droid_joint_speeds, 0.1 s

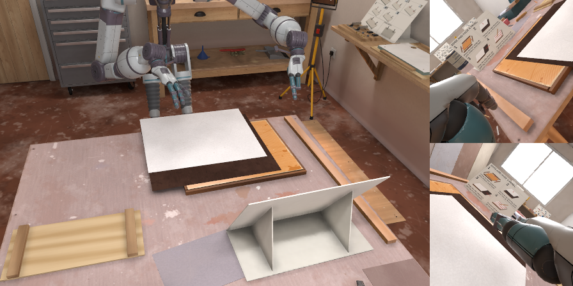R joints 10 17 -30 138 -16 -72 20, 496 -54 886, 35 -5 -94, 91 24 33, 34, tips 82 120 96, 35 172 125, 6 177 138. L joints -18 50 31 119 64 -50 -20, 475 544 876, 17 7 -98, -93 34 -13, 86, tips 22 14 152, 22 -130 153, 8 -54 93. Torso joints 510. Base. Camera 1919 -212 1678, -79 20 -57, 24 97 2

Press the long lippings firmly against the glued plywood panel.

[0.00, 0.00, 0.00, 0.00, 0.00, 0.00, 0.00, 0.63, -0.264, -0.376, 0.170, -0.022, -0.048, 0.026, 0.025, -0.304, -0.393, 0.00, 0.00, 0.00, 0.00, 0.00, 0.00, 0.00, 0.28, 0.000, 0.000, 0.000, 0.000, 0.000, 0.000, 0.000, 0.000, 0.000, 0.000, 0.000, 0.000, 0.00]
